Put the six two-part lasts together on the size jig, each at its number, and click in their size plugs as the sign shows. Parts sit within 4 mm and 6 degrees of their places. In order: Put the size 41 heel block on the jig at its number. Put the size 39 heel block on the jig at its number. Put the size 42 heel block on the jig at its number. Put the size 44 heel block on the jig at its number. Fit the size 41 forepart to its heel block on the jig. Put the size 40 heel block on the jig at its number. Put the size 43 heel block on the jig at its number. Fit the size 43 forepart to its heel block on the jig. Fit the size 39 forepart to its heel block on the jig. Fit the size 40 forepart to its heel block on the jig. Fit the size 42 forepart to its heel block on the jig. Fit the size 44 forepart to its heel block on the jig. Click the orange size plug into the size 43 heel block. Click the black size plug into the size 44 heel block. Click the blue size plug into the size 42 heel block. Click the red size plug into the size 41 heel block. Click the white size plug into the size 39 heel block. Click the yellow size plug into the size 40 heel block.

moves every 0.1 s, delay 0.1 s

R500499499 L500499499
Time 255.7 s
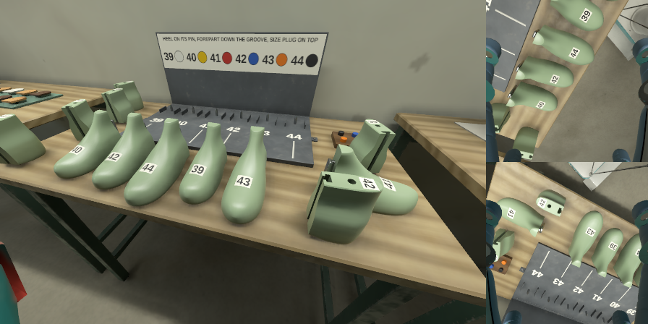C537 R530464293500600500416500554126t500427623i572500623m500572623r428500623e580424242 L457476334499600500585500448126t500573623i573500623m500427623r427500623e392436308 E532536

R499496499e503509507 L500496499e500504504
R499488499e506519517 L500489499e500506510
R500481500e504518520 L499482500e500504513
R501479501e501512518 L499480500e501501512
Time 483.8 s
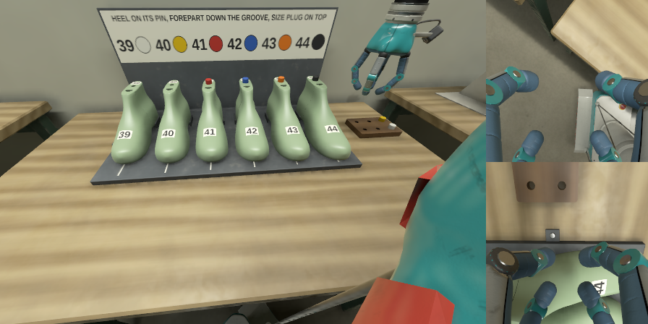C544 R590547362500600501436500423031t500478623i522500623m500523623r478500623e619449314 L389527233479595522503478597065t500539623i539500623m500461623r461500623e380473152 E460543

R551507506
R549513507
R546519507500500499500
R537529506
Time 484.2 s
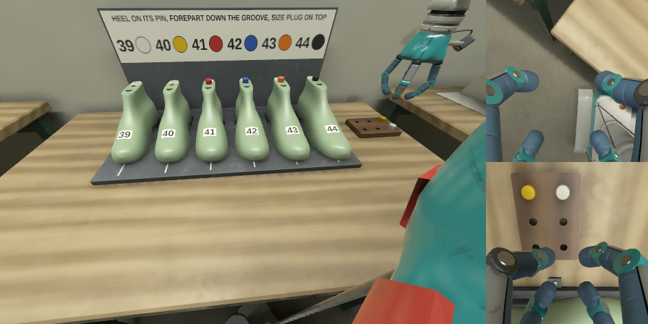C544 R610554365501600500436501423031t500478623i522500623m500523623r478500623e620449313 L389527233479595522503478597065t500539623i539500623m500461623r461500623e380473152 E460543

R528536505
R516534503
R506526501
R502514500
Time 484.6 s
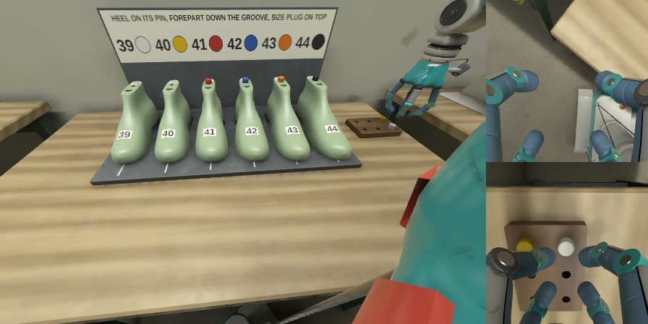C544 R616567366501600500437501423031t500478623i522500623m500523623r478500623e617458319 L389527233479595522503478597065t500539623i539500623m500461623r461500623e380473152 E460543

hold
R500499499
hold
hold
hold
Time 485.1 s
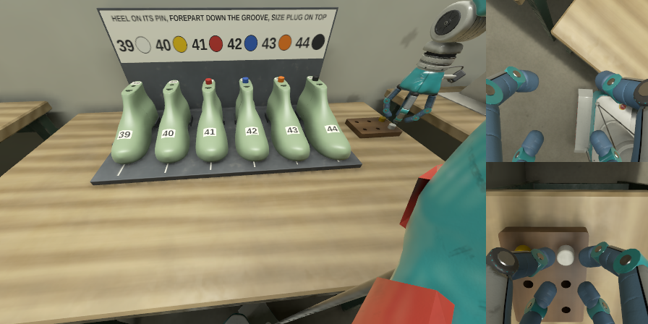C544 R616568366501600500437501423031t500478623i522500623m500523623r478500623e617458320 L389527233479595522503478597065t500539623i539500623m500461623r461500623e380473152 E460543

R500499500
R499499500
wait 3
R501506500
R502513500t500504500i496500500m500495500r504500500e494509509
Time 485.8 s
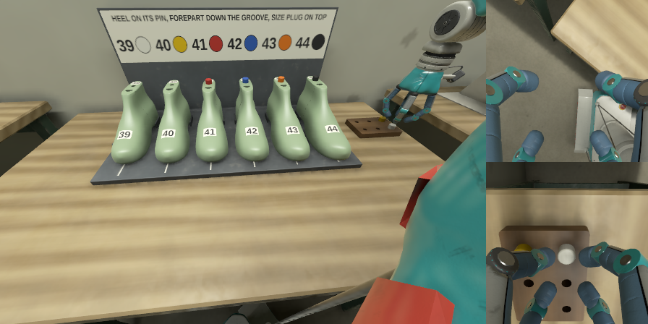C544 R616568366501600501437501423031t500478623i522500623m500523623r478500623e617459320 L389527233479595522503478597065t500539623i539500623m500461623r461500623e380473152 E460543

R502515500t500505500r505500500
R500512501t500505500i495500500m500495500r505500500
R501507499t500505500i495500500m500494500r505500500
Rt500505500i495500500m500494500r505500500
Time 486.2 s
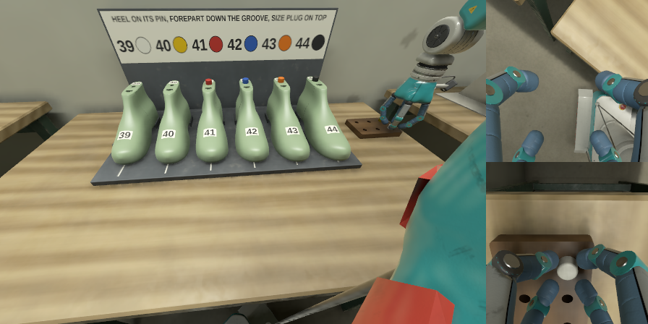C544 R617575366501600500437501422021t500483623i518500623m500517623r483500623e615463323 L389527233479595522503478597065t500539623i539500623m500461623r461500623e380473152 E460543

Rt500505500i495500500m500494500r505500500
Rt500505500i495500500m500494500r506500500
Rt500500499i495500500m500499499r506500500
Rt500503498i496500498m500494497r505500498
Rt500508495i490500494m500487493r511500493
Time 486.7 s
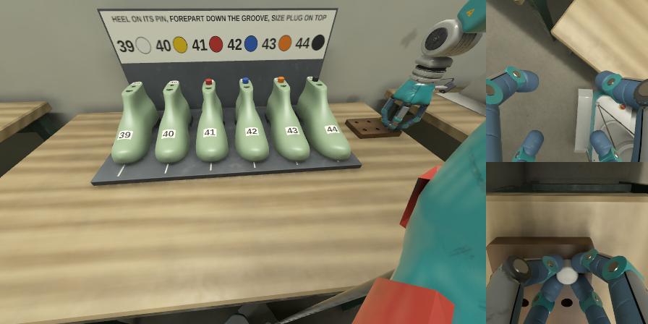C544 R617575366501600500437501423015t500486624i514500624m500514624r486500625e615463323 L389527233479595522503478597065t500539623i539500623m500461623r461500623e380473152 E460543

Rt500513494i484500490m500481490r517500489
Rt500513493i482500489m500480488r519500488
Rm500481489
R501497499i483500490r518500489
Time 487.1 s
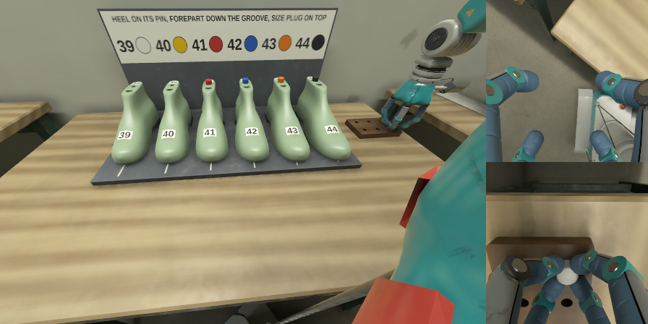C544 R617575366501600500437501423012t500488623i513500623m500513623r488500623e615463323 L389527233479595522503478597065t500539623i539500623m500461623r461500623e380473152 E460543

R500487500
R499475500
R494462500
R487454501500499500500
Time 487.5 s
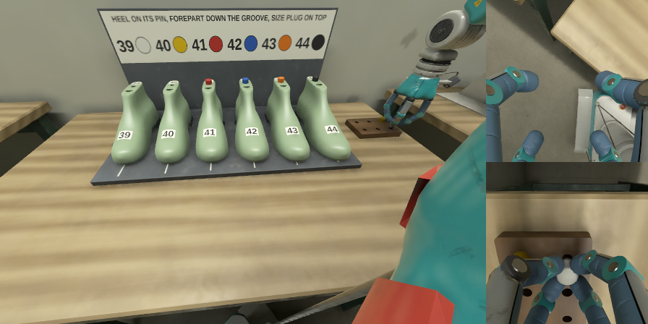C544 R615565366501600501437501423012t500488623i513500623m500513623r488500623e617456319 L389527233479595522503478597065t500539623i539500623m500461623r461500623e380473152 E460543

R478454502499498500500
R469458503499498500500
R461465504500498500500
R456472504500498500500
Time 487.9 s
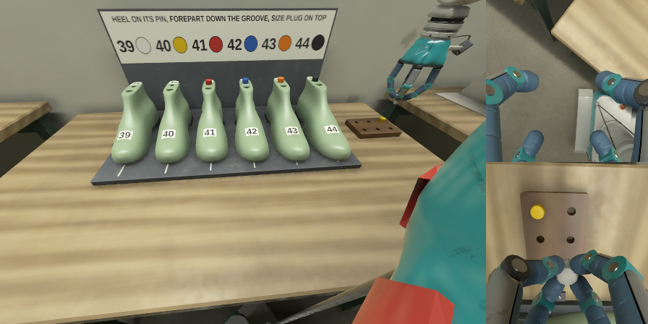C544 R605549367501600500438501421012t500488623i513500623m500513623r488500623e620449313 L389527233479595522503478597065t500539623i539500623m500461623r461500623e380473152 E460543

R454478504500498500500
R451482504500497501500
R449485504499497501500
R449488504499497500500
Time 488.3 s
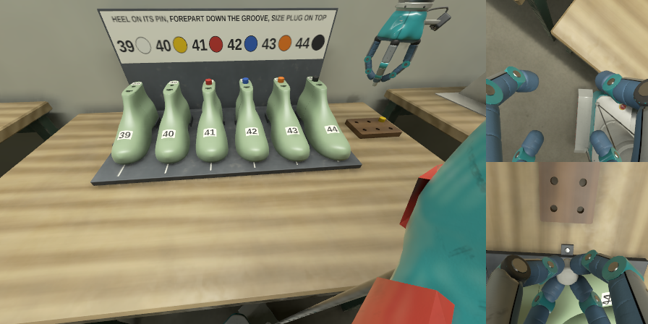C544 R581539370501600500442500419012t500488623i513500623m500513623r488500623e616451318 L389527233479595522503478597065t500539623i539500623m500461623r461500623e380473152 E460543

R449489505500497500500
R449489505500497500500
R450489504500498500500
R449489504500498500500e473507523
